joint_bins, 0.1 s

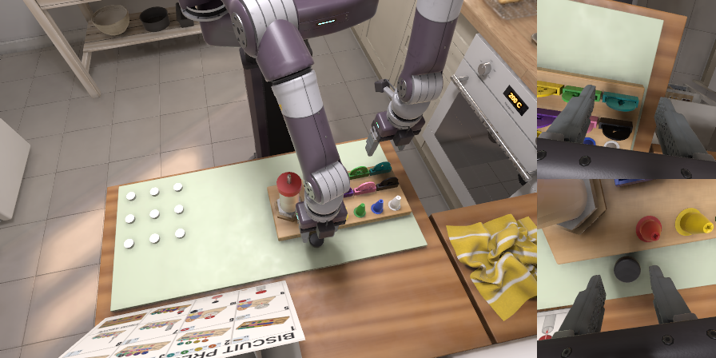R joints -16 71 18 49 0 40 16, 557 -46 77, 1 0 -100, -1 100 0, 52. L joints -3 33 48 84 0 22 2, 388 173 117, -12 0 -99, 1 100 0, 69. Torso joints 904. Base. Camera 824 -169 776, -53 5 -85, 19 98 -6

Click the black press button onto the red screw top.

128 130 127 127 128 128 128 140 128 128 128 128 128 128 128 188 128 128 128 128
